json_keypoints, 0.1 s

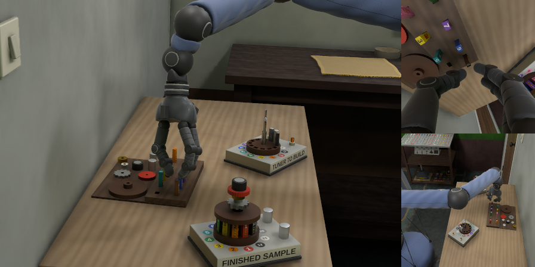R 883 99 90, -1 31 -95, -80 57 20, 21, tips 0 -15 177, 15 20 179, -15 39 178. Base. Camera 789 1602 718, 2 -94 -33, -100 -3 4
{"arm": {"points": [883.7, 61.6, 204.1, 899.2, 87.6, 86.2, 866.2, 111.2, 94.3], "thumb": [0.0, -14.5, 177.0], "index": [15.2, 19.9, 178.6], "middle": [-15.2, 38.8, 178.1]}, "base": [0.0, 0.0, 0.000]}

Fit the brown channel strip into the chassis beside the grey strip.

{"arm": {"points": [883.2, 61.6, 201.7, 898.8, 87.6, 83.8, 865.7, 111.3, 91.9], "thumb": [0.0, -15.3, 177.1], "index": [15.2, 19.7, 178.5], "middle": [-15.2, 39.3, 178.4]}, "base": [0.0, 0.0, -0.001]}
